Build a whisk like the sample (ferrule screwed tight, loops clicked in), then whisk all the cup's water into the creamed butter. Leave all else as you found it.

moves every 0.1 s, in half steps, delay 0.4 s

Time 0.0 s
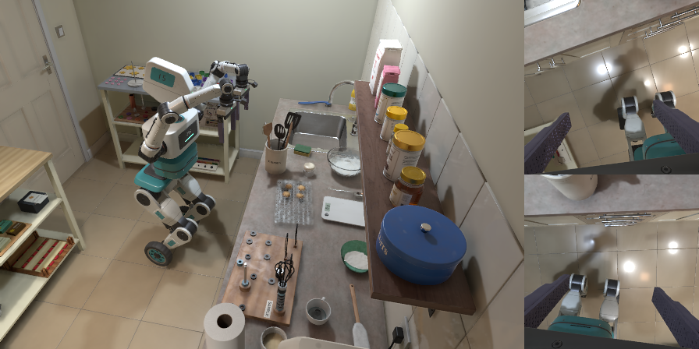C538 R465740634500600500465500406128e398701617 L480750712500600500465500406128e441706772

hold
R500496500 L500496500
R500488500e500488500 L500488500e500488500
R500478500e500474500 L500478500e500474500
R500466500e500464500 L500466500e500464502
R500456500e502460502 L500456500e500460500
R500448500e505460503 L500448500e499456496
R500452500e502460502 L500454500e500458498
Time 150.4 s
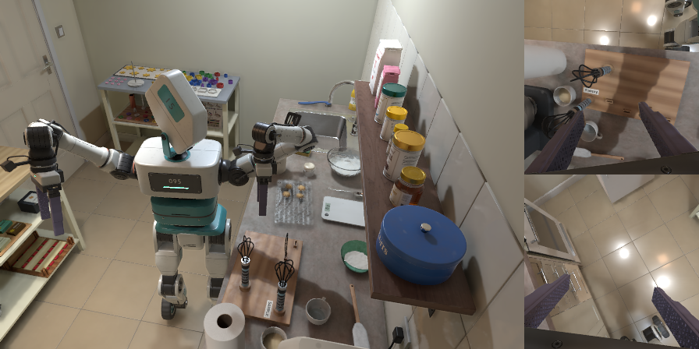C538 R351699430499594466431525569128e318669512 L510710469500598478494522597083e548679534

L550548530504506499500e510550540
L542546526506508498500e500526553
L533564520504508499500e485502574
L524586515504508499500e474482585
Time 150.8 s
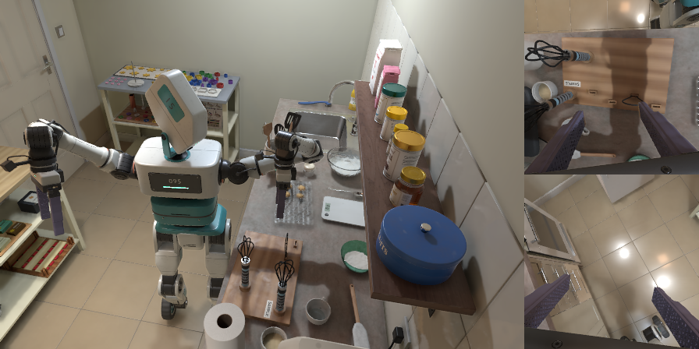C538 R351699431499594466431525569128e318669512 L527723479498598481502519598083e558699543

L516600508506510501500e471474572
L508606501504510502500e481488542
L502606496504510502500e494504519
L498600494503510500500
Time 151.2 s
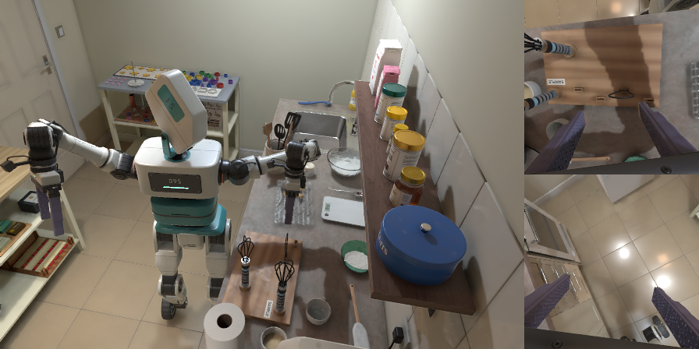C538 R351699430499594466432525569128e318669512 L535736484496599484509516598083e558706555

L496584495503510500500
L495566496503508500500
L498542497
L499516498
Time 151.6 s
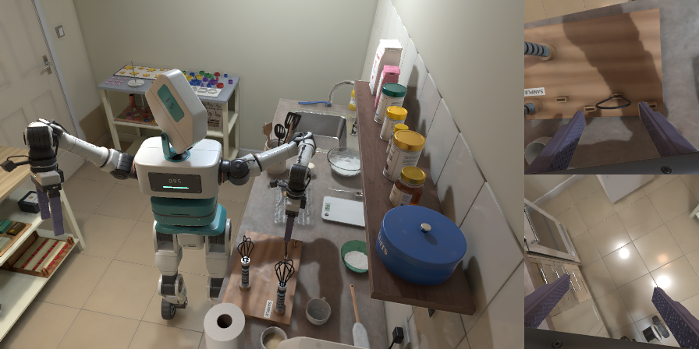C538 R351699430499594466432525569128e318669512 L536759484494599488516513598083e554704565

hold
hold
L500500500500500500469
L498500501
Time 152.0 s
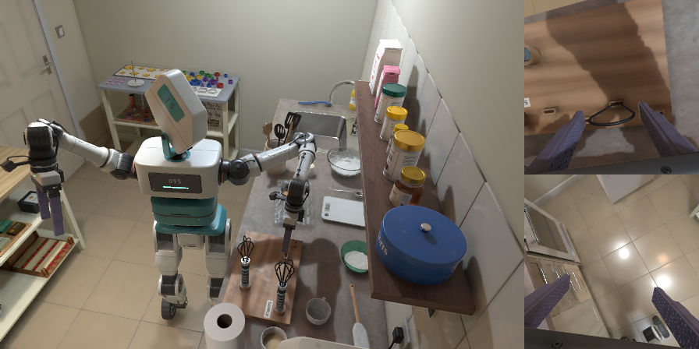C538 R351699430499594466432525569128e318669512 L535771483493599490521511597083e555705564

hold
hold
hold
hold
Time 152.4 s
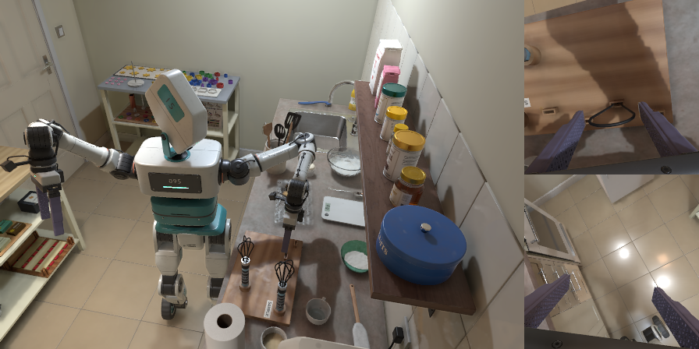C538 R351699430499594466432525569128e318669512 L535771483493599490521512597083e555705564

hold
hold
L499464498500494500500
L495430494500484500500
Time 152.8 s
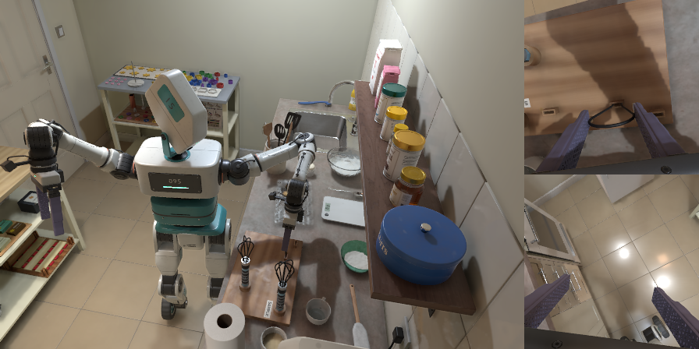C538 R351699430499594466432525569128e318669512 L535771483493599490521512597067e555704564

L484414485500472500500
L471412474501464502500
L468426471501466502500
L470442470501472502500e523524420
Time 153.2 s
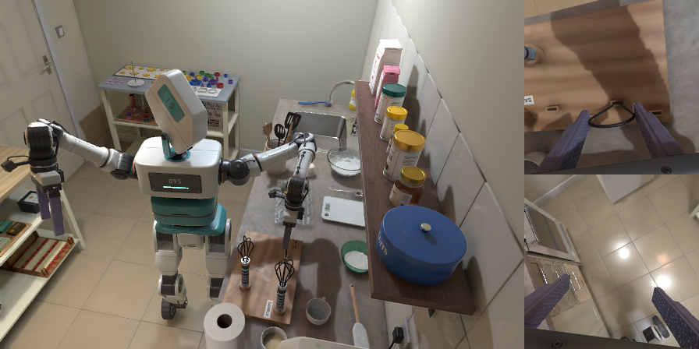C538 R351699430499594466432525569128e318669512 L535766483493599489517512598067e555704564

L471448472501474502500e524544405
L475456476501478502500e515532416
L482468483500482503500e502498456
L485474486498486501500
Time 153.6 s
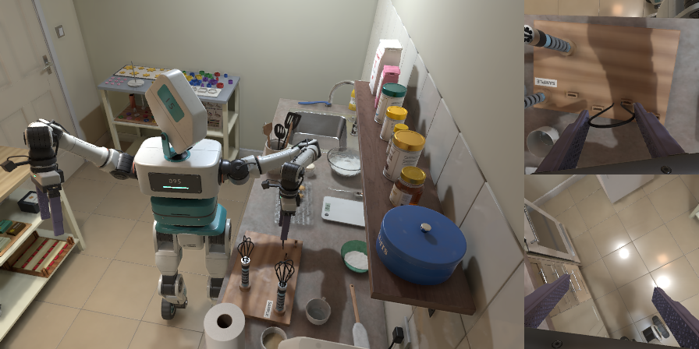C538 R351699430499594466432525569128e318669512 L529749478496599488493511599067e558705554

L484472485498486501500
L484472485500486500500
L482470483498486501500
L474454475498478501500e462416503
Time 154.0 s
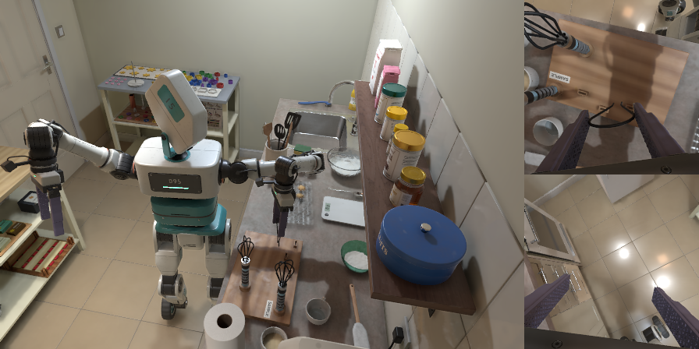C538 R351699430499594466431524569128e318669512 L525740473497599488478511597067e561710538

L464432465498466501500e441388494
L453420458497460502500
L452418456497458502500e436416471
L455418456497458502500
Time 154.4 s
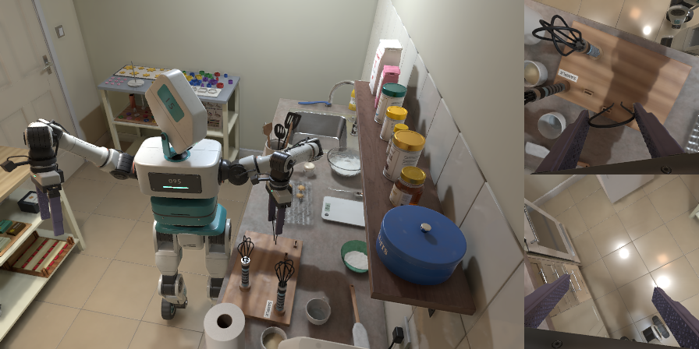C538 R351699430499594466432525569128e318669512 L521733470498599487467511594067e557695540

L455420456497460502500e440444457
L451428454495462504500e454464445
L450440453495464504500e460478437
L455464456497468502500e466486441
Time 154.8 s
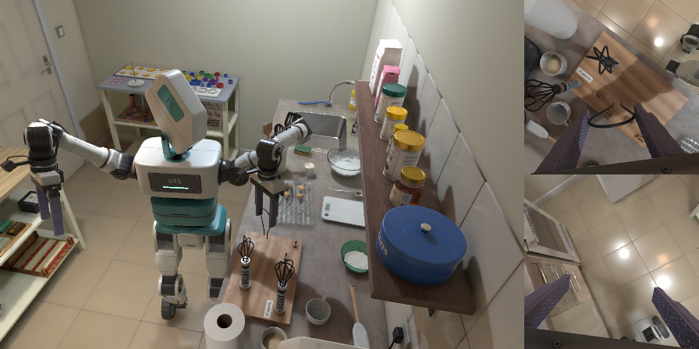C538 R351699431499594466432525569128e318669512 L511716461502599487440512579067e543672536

L461486462498476501500e474494452
L476498475498486501500e486498471
hold
hold
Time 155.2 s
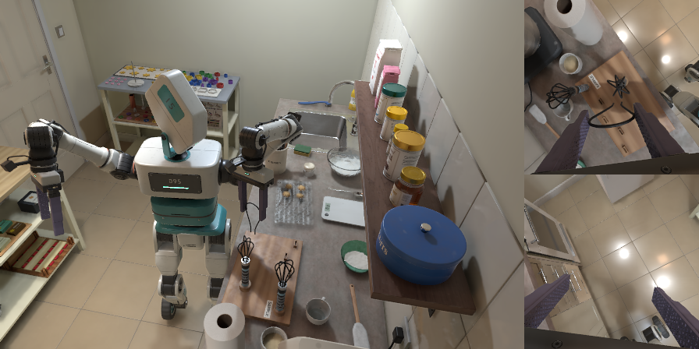C538 R351699430499594466432525569128e318669512 L500701451504599485420512558067e531663524

hold
hold
L499516498e512510493
L499536498500498500500e526522488
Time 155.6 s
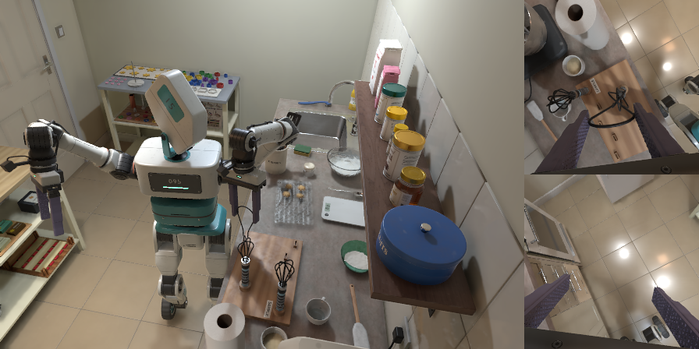C538 R351699430499594466432525569128e318669512 L496700446505599485415512551067e527662517

L502566499e534528492
L502594499
L500608500
L500606500
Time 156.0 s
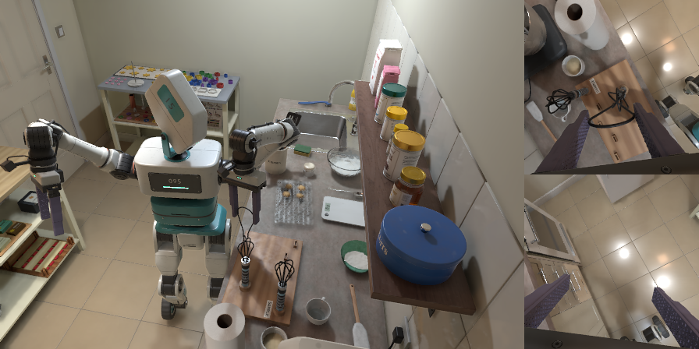C538 R351699431499594466432525569128e318669512 L495702446505599484415512551067e528663517

L500576500
L500542503
L500526503
L500526500
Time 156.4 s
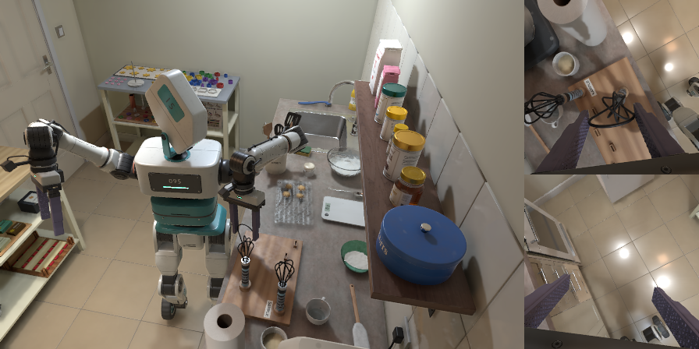C538 R351699430499594466432525569128e318669512 L496723446505599485414512550067e536669516

L502532499
L500538500
L501540502
hold
